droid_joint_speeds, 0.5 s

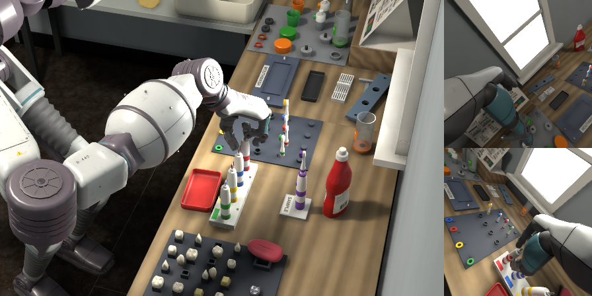R joints 117 27 -92 119 52 -65 54, 609 144 101, -2 -1 -100, 69 72 -2, 18, tips 22 30 153, 24 83 155, 9 54 84. L joints 20 66 56 113 77 -97 3, 513 652 318, 0 0 -100, -100 0 0, 119, tips 21 13 152, 30 -130 154, 6 -130 154. Torso joints 290. Camera 1278 -934 1269, -41 60 -68, 83 55 -2

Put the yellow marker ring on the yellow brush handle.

[0.03, 0.00, 0.03, 0.01, 0.05, -0.03, -0.01, 0.86, 0.000, 0.006, 0.002, -0.001, -0.003, 0.000, -0.002, 0.003, 0.010, 0.00, 0.00, 0.00, 0.00, 0.00, 0.00, 0.00, 0.00, 0.000, 0.000, 0.000, 0.000, 0.000, 0.000, 0.000, 0.000, 0.000, 0.000]
